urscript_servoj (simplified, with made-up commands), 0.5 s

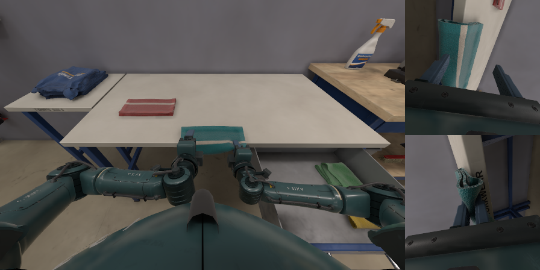R joints 41 43 -87 123 -35 -80 5, 469 -135 831, 98 0 -22, -22 2 -98, 11. L joints 49 25 -85 131 -14 -102 -8, 423 39 888, 91 -5 -41, 42 0 91, 84. Torso joints 328. Base. Head 0 46. Camera 110 0 1257, 70 0 -72, 0 -100 0
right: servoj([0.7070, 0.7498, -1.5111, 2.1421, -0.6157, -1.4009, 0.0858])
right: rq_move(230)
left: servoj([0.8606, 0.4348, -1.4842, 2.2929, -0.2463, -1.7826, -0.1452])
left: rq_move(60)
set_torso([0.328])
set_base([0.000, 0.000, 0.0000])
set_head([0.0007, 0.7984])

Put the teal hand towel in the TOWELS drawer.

right: servoj([0.7081, 0.7502, -1.5101, 2.1449, -0.6142, -1.4027, 0.0832])
right: rq_move(241)
left: servoj([0.7714, 0.4322, -1.7047, 2.1284, -0.6052, -1.7250, 0.0268])
left: rq_move(44)
set_head([-0.0009, 0.7985])
